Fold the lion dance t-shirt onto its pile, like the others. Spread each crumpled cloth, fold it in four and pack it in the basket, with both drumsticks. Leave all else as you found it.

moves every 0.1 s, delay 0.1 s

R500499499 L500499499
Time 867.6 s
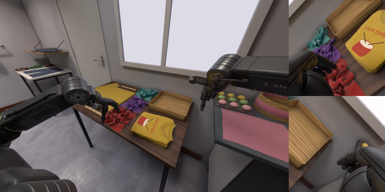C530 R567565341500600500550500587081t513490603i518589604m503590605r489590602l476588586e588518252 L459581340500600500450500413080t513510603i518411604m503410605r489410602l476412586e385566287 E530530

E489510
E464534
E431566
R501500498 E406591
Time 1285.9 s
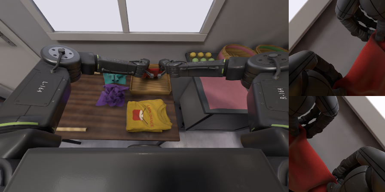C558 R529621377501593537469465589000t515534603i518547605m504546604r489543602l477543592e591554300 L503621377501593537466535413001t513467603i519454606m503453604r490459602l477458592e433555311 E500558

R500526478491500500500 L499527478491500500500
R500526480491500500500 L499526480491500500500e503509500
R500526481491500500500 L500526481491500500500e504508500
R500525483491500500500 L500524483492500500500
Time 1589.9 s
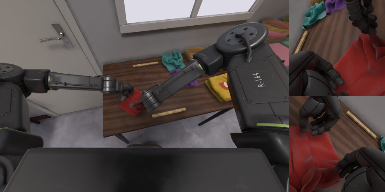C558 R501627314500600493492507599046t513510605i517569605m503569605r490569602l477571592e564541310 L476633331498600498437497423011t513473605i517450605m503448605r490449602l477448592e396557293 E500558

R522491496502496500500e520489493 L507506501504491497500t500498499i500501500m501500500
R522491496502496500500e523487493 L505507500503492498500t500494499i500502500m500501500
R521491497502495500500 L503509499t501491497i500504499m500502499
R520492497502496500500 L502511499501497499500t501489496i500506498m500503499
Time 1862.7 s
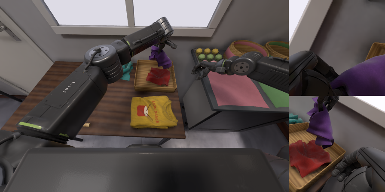C558 R569599342467594501479492598030t513518604i517560605m503561605r490561602l477563592e625547254 L523594389481597513460505408000t515469604i519456606m504458606r489461602l477460592e468553309 E500558

R496499511497511508500 L490500499497494490500
R496500511498511509500 L490501500497494490500e487500503
R496500511498511509500 L491500499497494490500e486501502
R495500512499511509500 L491500500498494490500
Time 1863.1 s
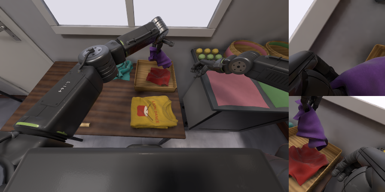C558 R568599346459591502491494599030t513518604i517560605m503561605r490561602l477563592e624546257 L521595389490599509466505406000t515469604i519456606m504458606r489461602l477460592e463554310 E500558

R494499512499511509500 L490500499498494490500
R493500512499511509500 L490501500498494490500
R492500513499511509500 L490501499498495490500e484503502
R491500513499510509500 L491501499499495490500e486503503
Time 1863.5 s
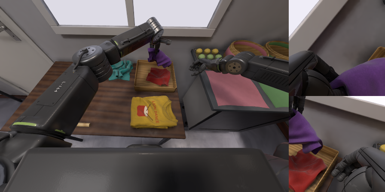C558 R566599350451587506503495600030t513518604i517560605m503561605r490561602l477563592e623546259 L519595389500600507473506404000t515469604i519456606m504458606r489461602l477460592e457555311 E500558

R491500514500510509500 L491501499499495491500e485503501
R490500513500510509500 L492501499499495491500e487503501
R490500513500510509500 L492501499499495491500e486503500
R490500514500510509500 L492501499499495491500e488504501
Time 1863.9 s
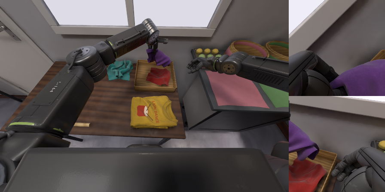C558 R564599354443582511514497599030t513518604i517560605m503561605r490561602l477563592e622546263 L517596389509599506478508403000t515469604i519456606m504458606r489461602l477460592e452556312 E500558

R490500514501510508500 L492501499499495491500e487503500
R490501514501510508500 L492502499499495491500
R489501513501509508500 L492502499500495491500
R489501512502509508500 L493502499500496492500
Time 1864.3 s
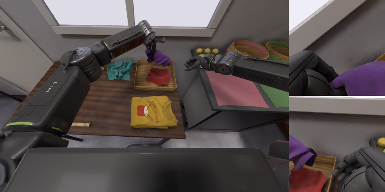C558 R561599359438577517524498597030t513518604i517560605m503561605r490561602l477563592e621547266 L515596389518598505484508402000t515469604i519456606m504458606r489461602l477460592e448557312 E500558

R489500512502508507500 L493501499500496492500
R490500512502508507500 L494501499500496493500
R490501512502508507500 L493501499500496493500
R491501511502507506500 L494501499500496494500
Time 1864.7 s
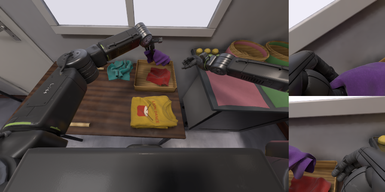C558 R558600363434572523532499595030t513518604i517560605m503561605r490561602l477563592e619549270 L514597390525597506489509401000t515469604i519456606m504458606r489461602l477460592e444559312 E500558

R491501510502507506500 L494501499500497494500
R492501509501506505500 L495501499500497494500
R492501508501506505500 L495501499501497495500
R493500507501505504500 L496501499501498496500
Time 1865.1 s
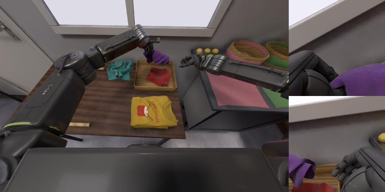C558 R556600367432567529539500592030t513518604i517560605m503561605r490561602l477563592e618553272 L512597390531595507493510401000t515469604i519456606m504458606r489461602l477460592e441560311 E500558

R495500505 L497500499501498497500
L498500499500499498500
R498499501501501501500
hold
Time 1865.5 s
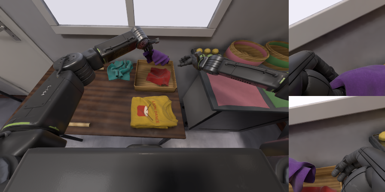C558 R554600369431565532542500591030t513518604i517560605m503561605r490561602l477563592e617554274 L512597390534594509496511401000t515469604i519456606m504458606r489461602l477460592e439561311 E500558

L499499498
hold
Rt500502500i500498500m500497500r500497500l500498500
R499501498501500501500i501500500m500499500l500497500 L498498499
R499503498501501502500t501508499i500497499m500498499 L499496499
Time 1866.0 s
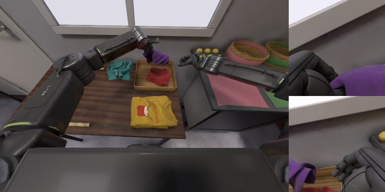C558 R554600369430564533543500590030t513518604i517560605m503560605r490560602l477563592e617555274 L512598390534594508496510401000t515469604i519456606m504458606r489461602l477460592e439561311 E500558

R499505498502501504500t500500501i500501500m500499500 L499495499
R498506498503502505500t500504500i500497500m500498500 L499493498
R497507498504502506500t499498501i500501501 L499493498
R495507498504503507500t500503499i500499500 L499492498
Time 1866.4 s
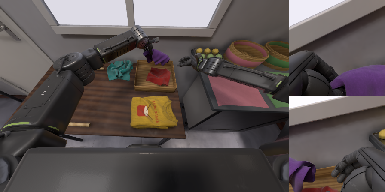C558 R554602369429561534544500590025t513521604i518559605m503558605r490558602l477560592e617557273 L512597390534594508496510401000t515469604i519456606m504458606r489461602l477460592e439561311 E500558

R493508498504503508500t500499500 L499491499
R492508498505503509500t500499500i500499500e497520499 L499490499
R491508498505503509500m500501500 L499490499
R491507498505503510500 L499490499
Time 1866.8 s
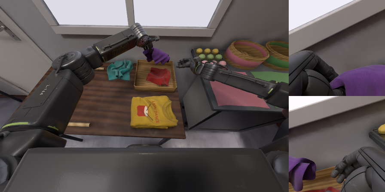C558 R552604369425554539546500589023t513522604i518558605m503557605r490558602l477560592e617563272 L512594390534594508496510401000t515469604i519456606m504458606r489461602l477460592e439560311 E500558

R489506499505503510500 L499490498
R488506500506503510500 L499489498
R486505503506503509500e489535499 L499490498
R483505506506503509500e486538500 L499490499
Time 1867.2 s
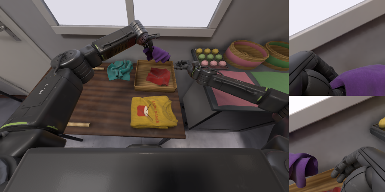C558 R550606369422544544549500587024t513521604i518558605m503558605r490558602l477560592e616570271 L512592390534594508496510401000t515469604i519456606m504458606r489461602l477460592e439559311 E500558

R481504509505503509500e482540502 L499491499
R479504511505503508500e478540504 L499491499
R479503512505503508500e476539504 L499491499
R479503512505502507500e475537504 L499492498
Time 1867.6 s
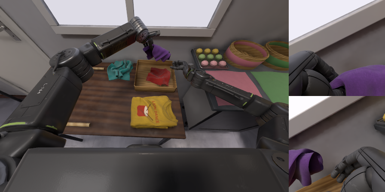C558 R544607372419534548551500586024t513521604i518558605m503558605r490558602l477560592e611581271 L512589390534594508496510401000t515469604i519456606m504458606r489461602l477460592e439557312 E500558

R481502511504502506500e475533504 L499492498
R483501510503502505500e477528504 L499494498
R488500506e483519503 L499495499
Re490511502
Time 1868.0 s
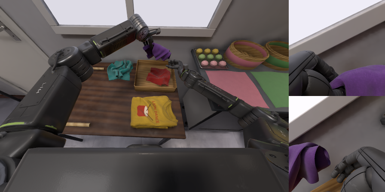C558 R538608376418527551553500585024t513521604i518558605m503558605r490558602l477560592e605591273 L512587390534594508496510401000t515469604i519456606m504458606r489461602l477460592e439556312 E500558

R497499501501501501500
hold
hold
R499499499
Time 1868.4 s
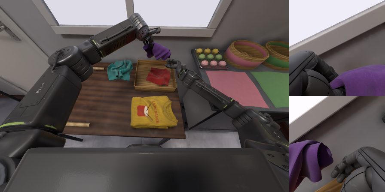C558 R537608377418525552554500584024t513521604i518558605m503558605r490558602l477560592e602594273 L512586390534594508496510401000t515469604i519456606m504458606r489461602l477460592e439556312 E500558

hold
hold
hold
R498498499 L499500499
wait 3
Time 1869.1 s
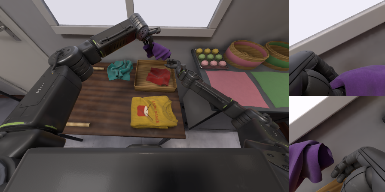C558 R537608377418525552554500584024t513521604i518558605m503558605r490558602l477560592e602594273 L512587390534594508496510401000t515469604i519456606m504458606r489461602l477460592e440556312 E500558

hold
R494499501
R490498502
R486497504500499500500
R485495505 L499499499
R488490504
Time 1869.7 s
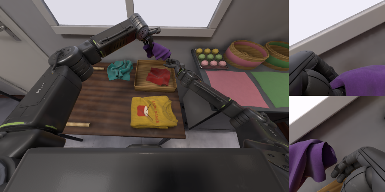C558 R535608378418524552554500584024t513521604i518558605m503558605r490558602l477560592e601594274 L512587390534594508496510401000t515469604i519456606m504458606r489461602l477460592e440556312 E500558

R491484502
R494482500
R497482500e503489507
Re503491505
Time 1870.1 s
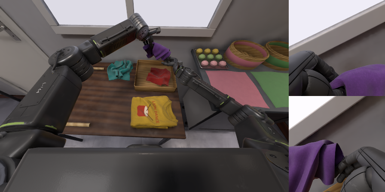C558 R532604379418524551553500585024t513521604i518558605m503558605r490558602l477560592e600593277 L512587390534594508496510401000t515469604i519456606m504458606r489461602l477460592e440556312 E500558

R499493499
hold
hold
hold
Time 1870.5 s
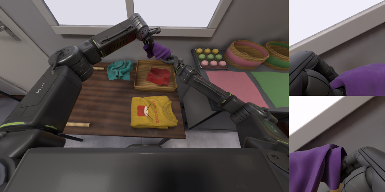C558 R531601379418525551553500585024t513521604i518558605m503558605r490558602l477560592e601591278 L512587390534594508496510401000t515469604i519456606m504458606r489461602l477460592e440556312 E500558

R499496499m500499500r500499500l500499500
R498493498501501501500t500504500i500496500m500495500r500495500l500495500
R498491498
R498492498t500504500i500495500m500495500r500495500l500495500
R498494499500500500500t500504500i500495500m500495500r500495500l500494500
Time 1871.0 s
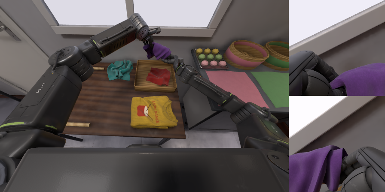C558 R531600379418524552553500585020t513523604i518556605m503555605r490555602l477558592e601591278 L512587390534594508496510401000t515469604i519456606m504458606r489461602l477460592e440556312 E500558

Ri500495500m500495500r500495500l500494500
Rt500504500i500495500m500495500r500495500l500494500
Rt500504500i500495500m500495500r500495500l500494500
Rt500504500i500495500m500495500r500495500l500494500
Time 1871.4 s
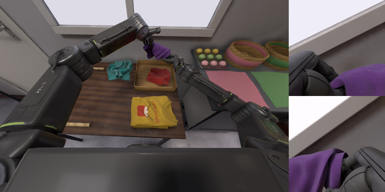C558 R531599379418524552554500584008t513528604i518549605m503549605r490548602l476550592e601590278 L512587390534594508496510401000t515469604i519456606m504458606r489461602l477460592e440556312 E500558

Rt500504500i500495500m500495500r500495500l501494500
Rt500504500i500494500m500495500r500495500l501494499
Rt499505500i500494499m500494500r500495500
Rt499506500i500494498r500496500
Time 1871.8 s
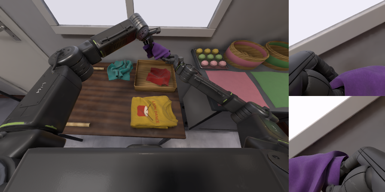C558 R531599379418524552554500584000t513531605i518544606m503543606r490542603l477542592e601590278 L512587390534594508496510401000t515469604i519456606m504458606r489461602l477460592e440556312 E500558

Rt500506499i500497499m500498499l500499500
Rt501511496i499493497m501496497
Rt501517494i498490496m501494497
Rt502520492i498488495m501492497
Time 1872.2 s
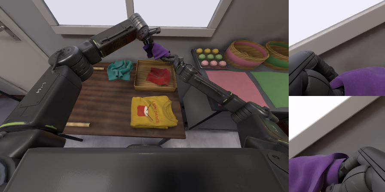C558 R531599379418524552554500584000t513531606i518542606m503542606r490539603l477540592e601590278 L512587390534594508496510401000t515469604i519456606m504458606r489461602l477460592e440556312 E500558

hold
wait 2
R502498500499500500500 L500500500
R504498501497500500500 L501501501501500501500
R506498502495500500500 L503502502
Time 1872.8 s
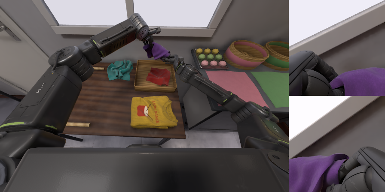C558 R531599379418524552554501584000t512531606i517542605m503541607r490538603l477540592e601590278 L512587390534594508496510401000t515469604i519456606m504458606r489461602l477460592e440556312 E500558

R507498503493500499500 L504503503502500502500
R509498504492500499500 L505503504502499502500
R510497505491501499500 L505504504503499503500
R510497506491501499500 L504504505503499503500
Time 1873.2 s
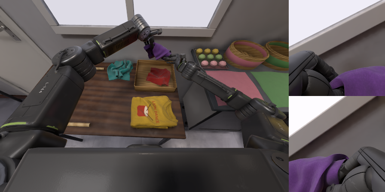C558 R534598380418528550554506584000t512531606i517542605m503541607r490538603l477540592e603586279 L514588392533594510496512401000t515469604i519456606m504458606r489461602l477460592e442556312 E500558

R511497506490501499500 L505505505503499503500
R511498506490500499500 L505505506503500503500
R511498506489500499500e504473511 L505506506
R511498507489500498500 L505506506503500503500
